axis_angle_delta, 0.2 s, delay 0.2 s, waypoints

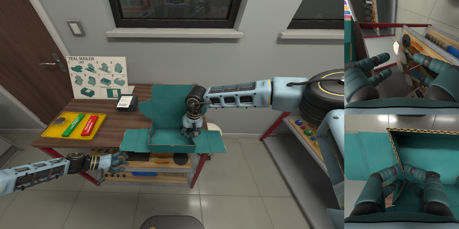R 480 -83 800, 1 1 -100, -4 100 0, 0, tips 19 -5 130, 19 9 127, -19 7 128, -19 -7 128. L 394 231 662, 22 -82 -52, -14 50 -85, 40, tips 19 28 112, 19 -28 112, -19 -28 112, -19 28 112. Base. Head 0 46. Camera 131 2 1293, 70 0 -72, 0 -100 0

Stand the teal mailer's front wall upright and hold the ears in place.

right position: 0.0 -0.1 -0.5; rotation: 0.22 0.48 -0.85 0.5; thumb: 0.1 1.3 -0.6; index: 0.0 -1.2 -0.6; middle: 0.0 -1.3 -0.6; ring: 0.0 1.3 -0.6
left position: 0.6 -0.2 0.0; rotation: -0.88 -0.45 0.18 1.5; gripper: 4.0; thumb: 0.0 0.0 0.0; index: 0.0 -0.1 0.0; middle: 0.0 0.0 0.0; ring: 0.0 0.1 0.0
base: 0.0 0.0 0.0
head: 1.0 1.0
